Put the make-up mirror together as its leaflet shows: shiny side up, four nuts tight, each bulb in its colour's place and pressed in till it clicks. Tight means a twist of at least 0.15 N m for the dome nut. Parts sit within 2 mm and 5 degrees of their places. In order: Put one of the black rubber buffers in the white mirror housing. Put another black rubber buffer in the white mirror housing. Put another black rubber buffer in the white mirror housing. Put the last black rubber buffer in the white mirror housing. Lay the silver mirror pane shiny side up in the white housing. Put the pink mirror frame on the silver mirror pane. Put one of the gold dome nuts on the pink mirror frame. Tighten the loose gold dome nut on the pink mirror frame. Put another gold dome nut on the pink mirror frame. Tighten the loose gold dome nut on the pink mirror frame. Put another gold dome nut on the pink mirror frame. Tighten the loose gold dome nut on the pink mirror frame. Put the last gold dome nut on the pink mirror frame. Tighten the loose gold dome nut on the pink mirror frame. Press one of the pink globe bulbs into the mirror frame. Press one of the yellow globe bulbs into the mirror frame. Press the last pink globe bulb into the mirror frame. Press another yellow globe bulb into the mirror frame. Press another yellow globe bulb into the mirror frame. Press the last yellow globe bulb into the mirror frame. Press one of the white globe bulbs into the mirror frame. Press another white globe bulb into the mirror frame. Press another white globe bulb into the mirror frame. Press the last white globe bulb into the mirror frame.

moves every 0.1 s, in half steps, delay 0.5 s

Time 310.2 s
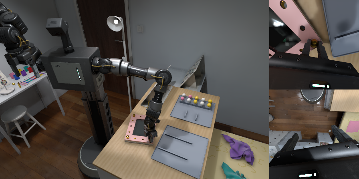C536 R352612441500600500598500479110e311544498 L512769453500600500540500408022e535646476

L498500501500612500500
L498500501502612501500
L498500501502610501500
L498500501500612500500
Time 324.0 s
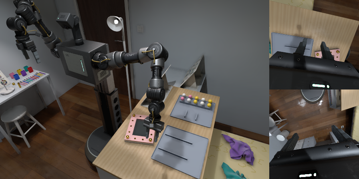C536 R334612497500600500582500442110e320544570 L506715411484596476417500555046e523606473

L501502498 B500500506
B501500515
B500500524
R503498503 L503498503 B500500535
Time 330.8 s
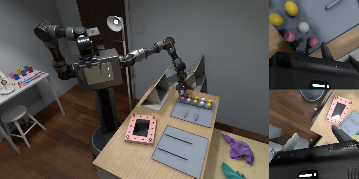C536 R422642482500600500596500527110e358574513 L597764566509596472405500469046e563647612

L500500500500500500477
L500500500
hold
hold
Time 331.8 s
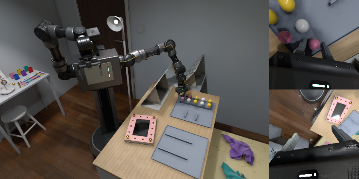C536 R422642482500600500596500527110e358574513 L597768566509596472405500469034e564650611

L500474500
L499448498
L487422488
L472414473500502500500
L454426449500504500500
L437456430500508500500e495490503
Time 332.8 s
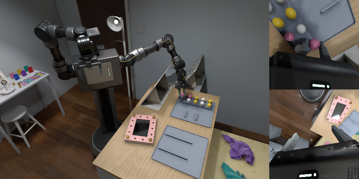C536 R422642482500600500596500527110e359574513 L592751561509596472405500470033e560638614

L422498417500508500500
L422498417500506500500
L424500416500506500500
L424500416502508501500
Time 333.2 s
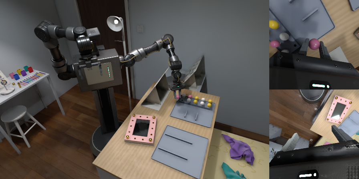C536 R422642482500600500596500527110e359574514 L576747543507596471403500475033e562642611

L422500415502508501500
L424500418500506500500e505612395
L425500420500506500500e499576387
L429500421500508500500e497534387
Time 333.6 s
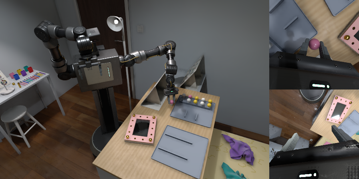C536 R422642482500600500596500527110e359574514 L560747526506595471402500480033e567658602

L429502421500508500500e492506381
L427504421501506498500e487496378
L425506420500506500500e480488380
L427510421500508500500e474484387
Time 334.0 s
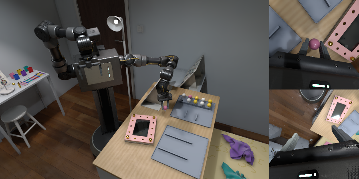C536 R422642482500600500596500527110e359574513 L544747509504596471401500485033e569680581

L438512434500506500500e474484407
L452512451500504500500e478486431
L473506471e488494463
Le496494486
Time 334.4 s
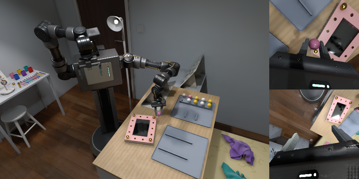C536 R422642482500600500596500527110e359574513 L528748492503596471400500490033e566681556

hold
hold
L500522500e501504502
L498544499e501510502
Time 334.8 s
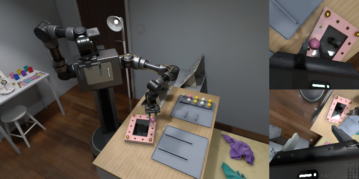C536 R422642482500600500596500527110e359574513 L519750482502596471400500494033e562678542

L500552500e501518504
L500544500
L499530502
L499516502
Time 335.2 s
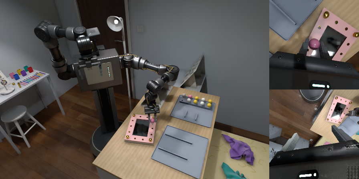C536 R422642482500600500596500527110e358574513 L518752481502596471400500494033e561678540

L500512500
L500514500
L500518500
L500520500
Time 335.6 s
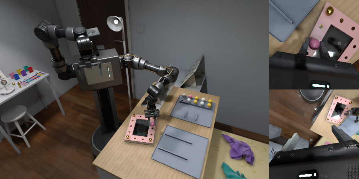C536 R422642482500600500596500527110e358574513 L518761481502596471400500494033e561681540

L500518500
L500514500
L500510500498500499500
L500508500
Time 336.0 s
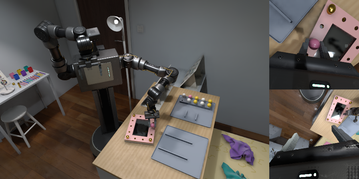C536 R422642482500600500596500527110e358574513 L518764481502596471400500494033e561683541

hold
hold
L500502500
L499498502
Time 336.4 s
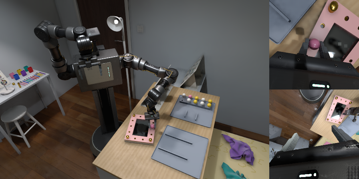C536 R422642482500600500596500527110e358574513 L518767481502595470400500494033e560685541

hold
hold
hold
L500500500
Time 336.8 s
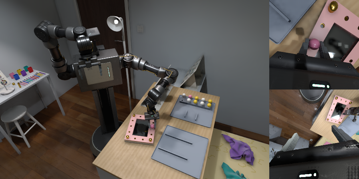C536 R422642482500600500596500527110e358574513 L518767481502595470400500494033e560685541

L500504500502500501514
L500504500502500501512
hold
hold
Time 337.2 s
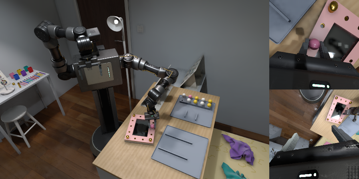C536 R422642482500600500596500527110e358574513 L518767481502595470400500494033e560685541

L499496502
L499476502
L501450502
L510430507501494502500e512446503
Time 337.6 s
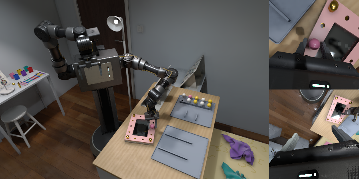C536 R422642482500600500596500527110e358574513 L518767481502596471400500494045e560685541

L526424518503484503500e516424511
L554446536509462507500e520430531
L580476556514442508500e522450548
L593496566518434509500e521462556
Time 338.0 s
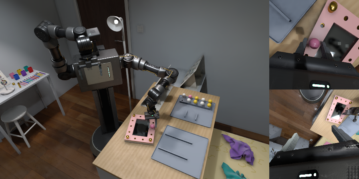C536 R422642482500600500596500527110e358574513 L518762482502596471400500494045e561682541

L595500567517432507500e520468555
L595502567515432504500e516476554
Re498498499 L594500564514434502500e513478549
L594500564515432500500e508478544
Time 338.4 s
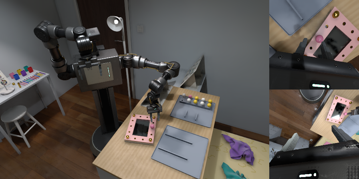C536 R422642482500600500596500527110e358574513 L526752487504597475403497475045e564671544

L593500566513432498500e506478539
L593500566512434495500e504486537
L593500566513434491500
L593500566512432489500
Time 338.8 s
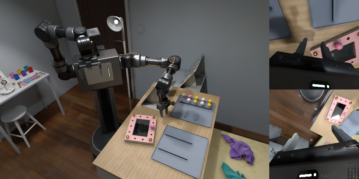C536 R422642482500600500596500527110e358574513 L549752502508599491431499428045e569664559

L594498564510434486500e502494521
L593500566510434486500e500492508
L594498564509434484500
L594500564510436480500
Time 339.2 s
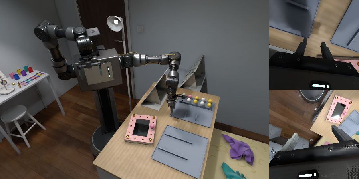C536 R422642482500600500596500527110e359575514 L568752516512599505474508404045e570661567

L595500567509434477500
L596498565509436476500
L592498564508438473500
L591498561508440471500
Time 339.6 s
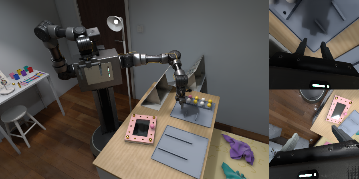C536 R422642482500600500596500527110e358574513 L586752528514597517517514403045e570660571

L587498560506444471500
L570498545505456476500
L551498533503468482500
L527498516503484488500
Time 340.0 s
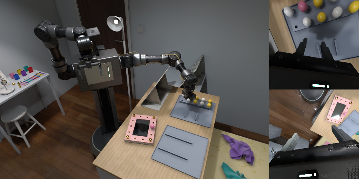C536 R422642482500600500596500527110e358574513 L608751544518593532566512426045e570662569

hold
hold
hold
L501520498
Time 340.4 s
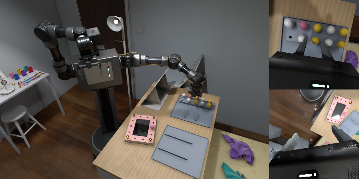C536 R422642482500600500596500527110e358574513 L623751554521589542588501453045e569666563

L501544496
L499560496e492530477
L499562498e493530475
L500556500
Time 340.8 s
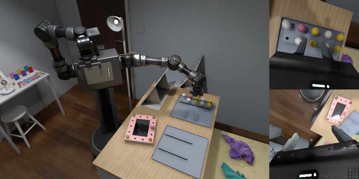C536 R422642482500600500596500527110e358574513 L624751555522588543589500455045e569666562

L500544500
L500526500
hold
hold
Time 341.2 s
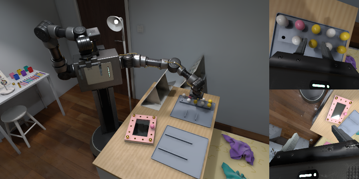C536 R422642482500600500596500527110e358574513 L624760554522588543589500455045e568670558

L498498499498500499478
hold
hold
hold
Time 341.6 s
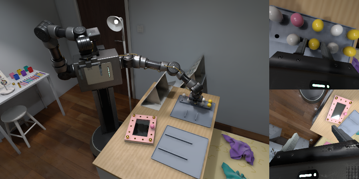C536 R422642482500600500596500527110e358574513 L624768554522588543589500455045e567676554

hold
hold
L500474500
L499448498
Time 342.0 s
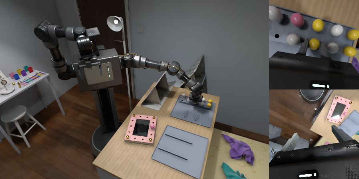C536 R422642482500600500596500527110e358574513 L624768554522588542589499455033e567676555

L491424487
L481418472
L471434440502502501500
L465458413502504501500
L456478398502506501500
